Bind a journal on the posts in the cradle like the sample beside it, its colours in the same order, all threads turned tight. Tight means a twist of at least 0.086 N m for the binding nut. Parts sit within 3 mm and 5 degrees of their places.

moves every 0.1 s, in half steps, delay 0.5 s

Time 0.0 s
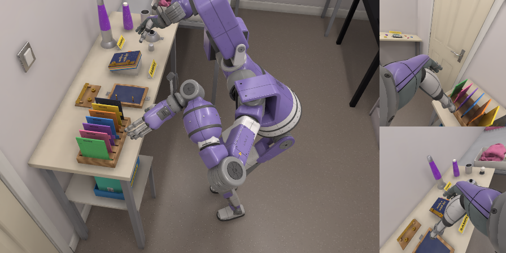C549 R447724580432567469477521595096t515488623i521606624m504606625r487607622e521703633 L459717444433568530546507588096t515512623i521394624m504394625r487393622e533718391

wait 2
Li501500500r500511501
Li502500500m501500500r500542494
Li502500500m502500500r502563467
Lr503549448
Lr502521457
Lr501502478
Lr500500492
Li500502501
R500496500t500506501i500494501m500494500r500494500 L500496500t500494501i500509501m500506500
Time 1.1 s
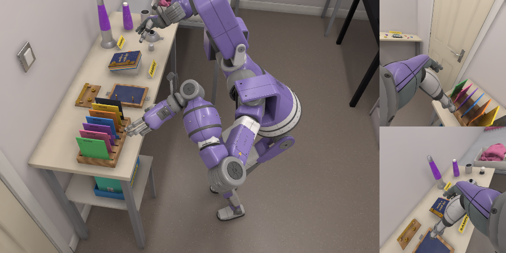C549 R447724580432567469477521595096t515488623i521606624m504606625r487607622e521703633 L459717444433568530546507588096t515512623i523395624m506394625r490460580e533718391

R500490500t500511501i500489501m500488500r500488500 L500490500t500489501i500514501m500512500
R500490500t500511501i500488501m500488500r500488500 L500490500t500488501i501512500m500512500
Rt500512500i500488500m500488500r500488500 Lt500487500i501510500m500512500
Rt500512500i500489500m500488500r500488500 Lt500488500i500511500m500512500
Rt500512500i500490500m500488500r500488500 Lt500487500i500511500m500512500
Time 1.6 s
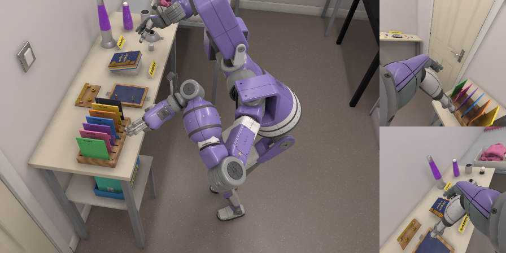C549 R447724580432567469477521595096t515490624i521604625m504605625r487605622e521703633 L459717444433568530546507588096t515511623i523398625m506395625r490460566e533718391

Rt500512500i500489500m500488500r500488500 Lt500488500i500511500m500512500
Rt500511500i500489500m500488500r500488500 Lt500489500i500512500m500512500
Rt500510500i500488500m500488500r500488500 Lt500490500i500513500m500512500
R500494500t500509500i500489500m500489500r500490500 L500494500t500491500i500513500m500512500
R500482500t500509500i500494500m500495500r500495500e506476500 L500482500t500490500i500506500m501511500e486508507
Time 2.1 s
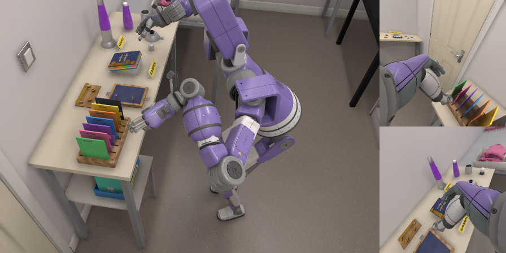C549 R447723580432567469477521595060t515509624i521584626m504584625r488584622e521702633 L459716444433568530546507588058t515490624i524419626m506416625r490460566e533717391

R502466499t500503500i500496500m500497500r500497500e512454498 L503466501t500490500i500505500m501505500e477510514
R503452501501500502500t500503500e516438497 L503452501501500502500t500496500m500504500e472502518
R501454502t500504499i500496499m500497499e514440497 L500452500t500496500e480492515
R500456500t501511497i500493498m500496499e512440498 L500456500t500497499i499503499m500504499e488486515
R500458500t500501500i500501500m500499500e512436498 L500458500498500501500t501492498i499504498m500505498r500499498e492480513
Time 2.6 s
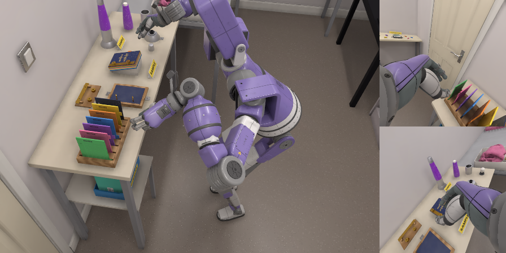C549 R447721580432567469477521595027t515525625i521567626m504567625r488567622e522700633 L459714444433568530546507588023t515474625i524437626m506435626r490460566e531718392

R500454500m500501501e516432497 L500454500t500499500i500499500m500499500r500499500e492476513
R502462499500500500500i500504501e514438497 L500460500m500498501r500500501e496478512
R502460499m500501500e513436495 L502460499e496478514
R500460500t500499500e513434495 L500462500e497480516
R500464500e513432494 L500464500e498484518
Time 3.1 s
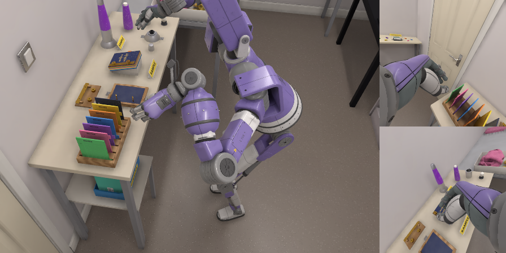C549 R447709580432566469477521595014t516533623i521561625m504563625r488566622e525683632 L460702445432567530546507588009t515466624i523441625m506441625r490460566e527715396

R500466500e513428494 L498466501e499488522
R498478501499500498500e509428490 L498480501e506496523
R496496501e504454492 L496500499501500497500e501514523
R498504501499500498500e499482496 Le495516516
Re499502498
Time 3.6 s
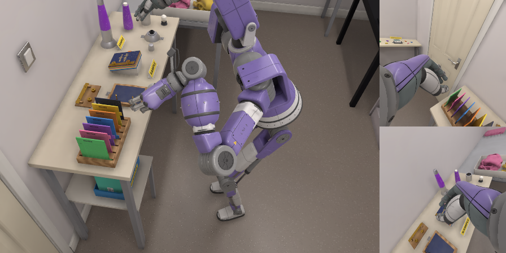C549 R447698580431566469477521595022t515529624i521565626m504565625r488566622e529666631 L460691444432567530546508588012t515466624i524439626m506439626r490460566e526710400

R500496500
hold
hold
B499503495
L500500500 B498509486
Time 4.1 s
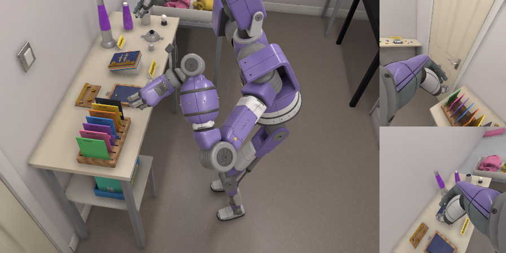C549 R447696580432567468477522595022t515528624i521565626m504565625r488566622e530656629 L459689444433568530546506588012t515466624i524439626m506439626r490460566e526712404

B496517475
B495524465
B493530457
B493533451
B493534449
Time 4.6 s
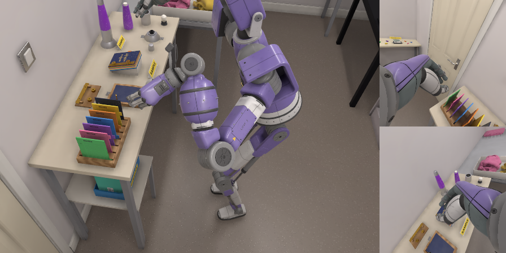C549 R448696581432567469479522595022t515528624i521565626m504565625r488566622e533656629 L459689445434568531548507588012t515466624i524439626m506439626r490460566e524712404

B493535447
B493533450
B494530455
B495524464
B496518472
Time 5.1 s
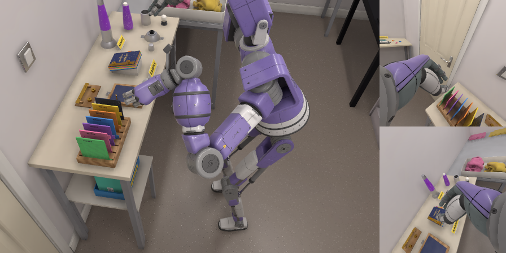C549 R466696584428566481494522597022t515528624i521565626m504565625r488566622e556656619 L455689449439568541561507579012t515466624i524439626m506439626r490460566e513712398

B497511483
hold
hold
hold
hold
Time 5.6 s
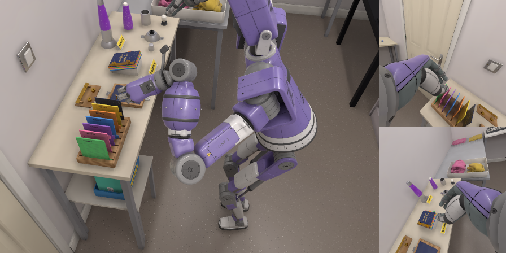C549 R483696585426566492509522597022t515528624i521565626m504565625r488566622e578656606 L451689453446568550572507569012t515466624i524439626m506439626r490460566e501712394

hold
hold
R499502498498500501500
R498508494492500501500
R497516486482502502500
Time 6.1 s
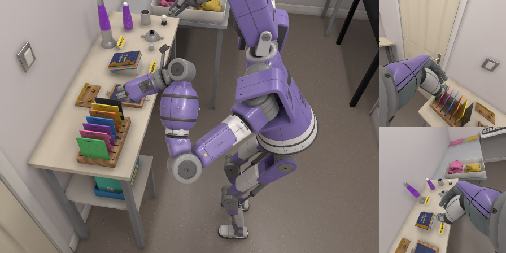C549 R484696586426567492510522597022t515528624i521565626m504565625r488566622e579656605 L451689454447568551573507568012t515466624i524439626m506439626r490460566e500712394

R497524473467504503500e500514506
R497532461454506503500e503516508
R496536451442508505500e501526510
R496540440429512503500e500536513
R494534428417516503500e501542515
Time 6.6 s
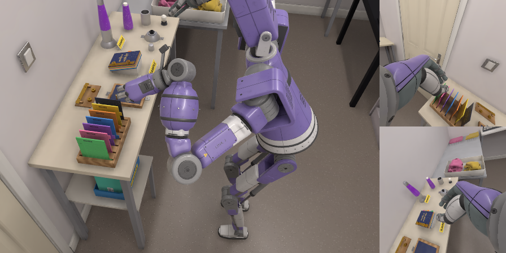C549 R483698584425565489510528595022t515528624i521565626m504565625r488566622e579658605 L451689453447568551573507568012t515466624i524439626m506439626r490460566e500712394

R495526417403522501500e503548514
R494514409391528497500e503552514 L500500500
R492498410382534490500e498558513
R490478415374538484500e500566513
R486460422363544477500e499574511
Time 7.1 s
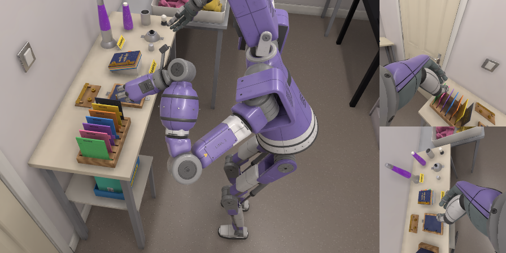C549 R482706569421549464516575564022t515528624i521565626m504565625r488566622e579665608 L451689453447568551573507568012t515466624i524439626m506439626r490460566e500712393

R481446439358546468500
R474436462350546458500
R466434488346544451500
R461438516343542444500
R457450540341538438500
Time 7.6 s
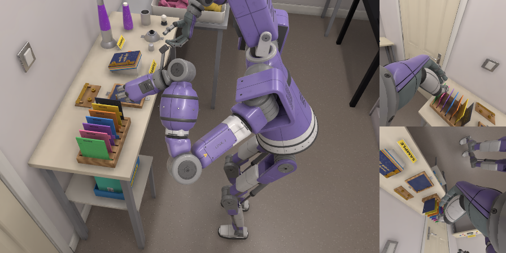C549 R479701544408509463530578445022t515528624i521565626m504565625r488566622e579679611 L451689453447568551573507568012t515466624i524439626m506439626r490460566e500712394

R451470561336536434500
R448496577336534434500
R448524588339532432500
R452556588341530432500
R457582578350530433500
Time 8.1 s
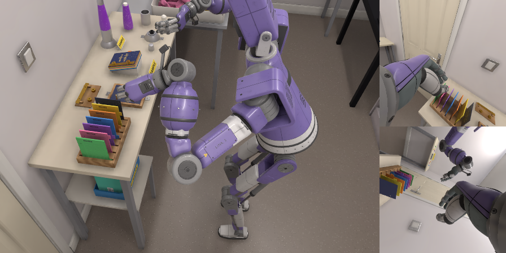C549 R470687546404520483507459409022t515528624i521565626m504565625r488566622e578698611 L451689453447568551573507568012t515466624i524439626m506439626r490460566e500712394

R465610565354532432500
R476624542365530432500
R489634518375528433500e487558468
R500630494389526435500e486548471
R511624475400524435500
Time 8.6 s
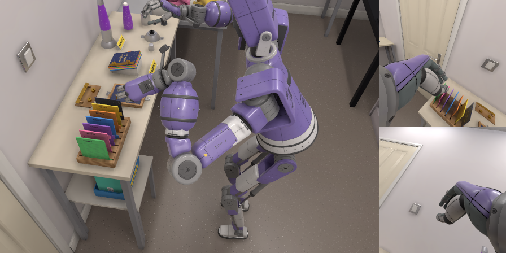C549 R458696566418541460447420529022t515528624i521565626m504565625r488566622e577718606 L451689453447568551573507568012t515466624i524439626m506439626r490460566e500712394

R521608461416518440500
R526596453428514444500
R528578452441512451500
R527560455453508457500
R525544462465504466500
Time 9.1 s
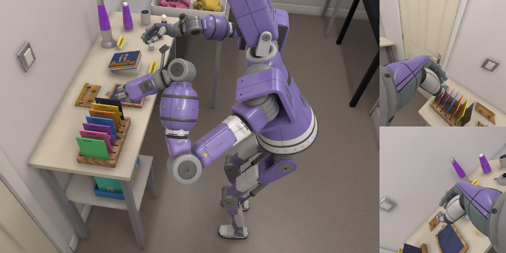C549 R456729568427530438444527579022t515528624i521565626m504565625r488566622e574734597 L451689453447568551573507568012t515466624i524439626m506439626r490460566e500712394

R517530471474502475500
R512518481484502484500
R505508490493500492500
R501502497
hold
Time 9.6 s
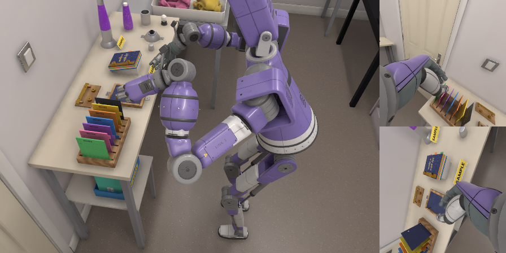C549 R464748556433526431475581554022t515528624i521565626m504565625r488566622e571740592 L451689453447568551573507568012t515466624i524439626m506439626r490460566e500712394

hold
hold
hold
hold
L499502504496504499500
